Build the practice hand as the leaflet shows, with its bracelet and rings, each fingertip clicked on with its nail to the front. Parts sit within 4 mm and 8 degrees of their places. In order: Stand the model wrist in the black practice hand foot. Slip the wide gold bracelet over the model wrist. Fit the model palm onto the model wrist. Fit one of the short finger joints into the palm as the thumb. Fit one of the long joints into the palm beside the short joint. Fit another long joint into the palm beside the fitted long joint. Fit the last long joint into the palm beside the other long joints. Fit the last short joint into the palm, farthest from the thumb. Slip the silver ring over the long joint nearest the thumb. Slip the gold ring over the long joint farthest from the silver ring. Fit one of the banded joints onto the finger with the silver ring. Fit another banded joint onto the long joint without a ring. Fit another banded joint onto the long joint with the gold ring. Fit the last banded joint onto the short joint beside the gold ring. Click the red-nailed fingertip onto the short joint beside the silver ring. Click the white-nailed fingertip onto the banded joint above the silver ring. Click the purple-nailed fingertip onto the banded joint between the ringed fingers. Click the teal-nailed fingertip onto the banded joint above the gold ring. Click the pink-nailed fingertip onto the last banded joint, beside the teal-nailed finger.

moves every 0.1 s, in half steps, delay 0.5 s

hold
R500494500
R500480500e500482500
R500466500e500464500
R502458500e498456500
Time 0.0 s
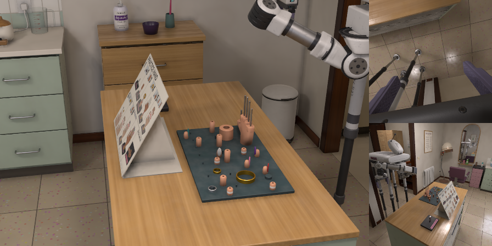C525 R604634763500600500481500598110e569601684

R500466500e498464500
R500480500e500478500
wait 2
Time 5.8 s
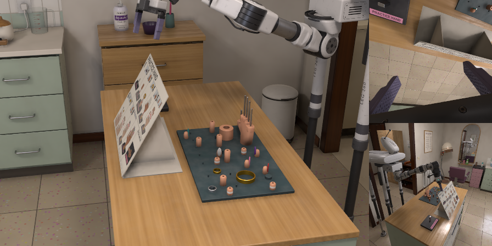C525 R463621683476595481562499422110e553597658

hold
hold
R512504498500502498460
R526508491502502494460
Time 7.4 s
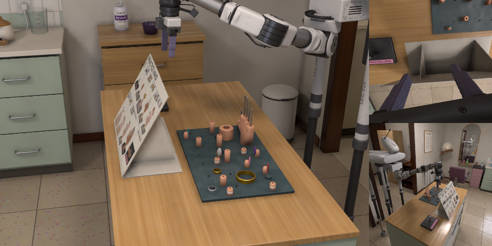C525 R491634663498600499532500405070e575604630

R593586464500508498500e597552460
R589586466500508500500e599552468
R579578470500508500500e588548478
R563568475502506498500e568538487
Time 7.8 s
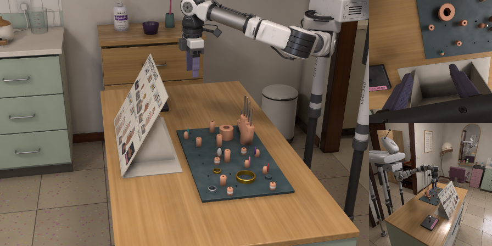C525 R509649657499600500527500404064e589610619

R538550487502504498500e544526493
R516534494e520518496
R504518498e506512498
R502508498
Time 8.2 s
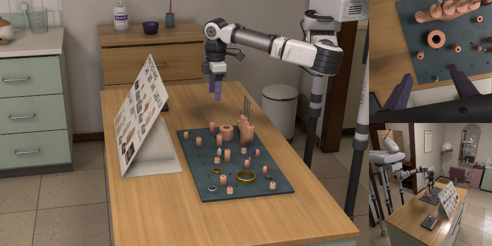C525 R528667649499600500520500402064e609621611

hold
R500500500
hold
hold
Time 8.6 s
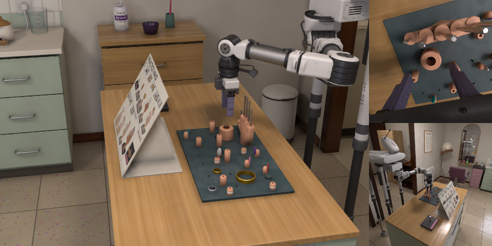C525 R537678646500600500517500401064e619627609

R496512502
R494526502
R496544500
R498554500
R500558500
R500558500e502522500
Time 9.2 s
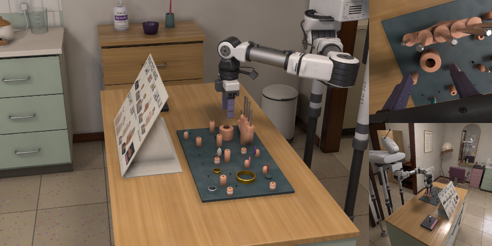C525 R537680646500600500517500402064e619628609

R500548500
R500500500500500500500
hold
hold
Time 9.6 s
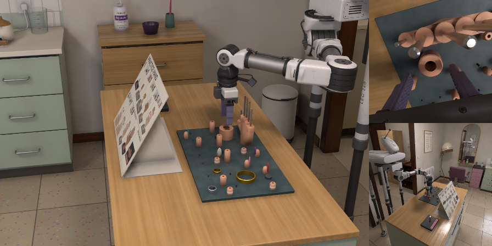C525 R536689646500600500517500402064e619634609

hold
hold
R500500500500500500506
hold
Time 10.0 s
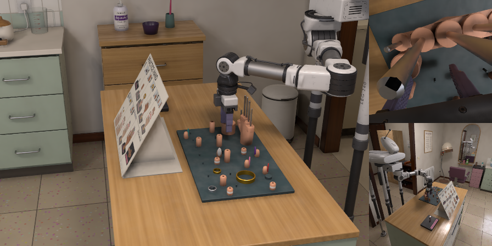C525 R536693646500600501517501402064e619635609

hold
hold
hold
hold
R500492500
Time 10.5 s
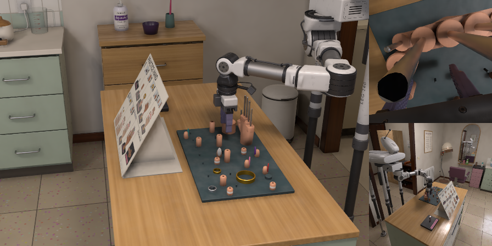C525 R536693646500600501517501401064e619635609

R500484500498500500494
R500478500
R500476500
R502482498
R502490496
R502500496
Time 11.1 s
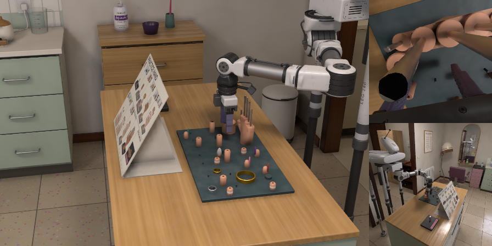C525 R536693646500600501517501401070e619635609

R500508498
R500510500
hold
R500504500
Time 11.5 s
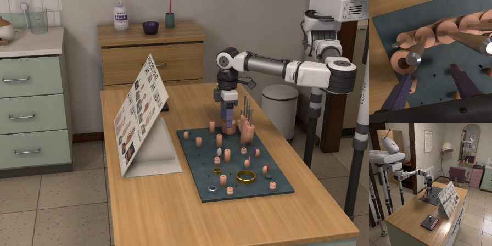C525 R536688646500600500517500401064e619633609

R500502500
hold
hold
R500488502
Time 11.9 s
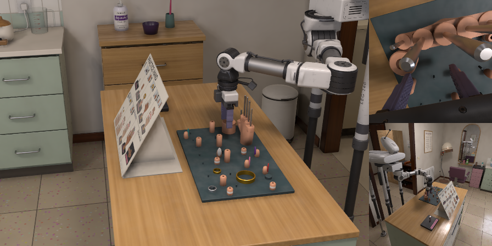C525 R537689645500600500517500401064e619634609

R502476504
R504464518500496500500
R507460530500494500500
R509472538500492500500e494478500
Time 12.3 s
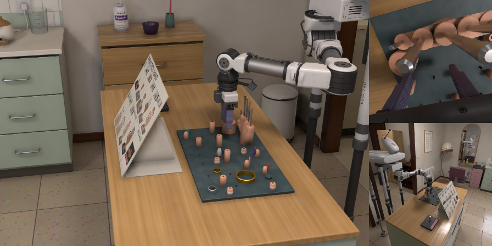C525 R537690645500600500517500401064e619634609

R511494538500492500500
R511518536500492500500
R509532536500494500500
R505534526500496500500
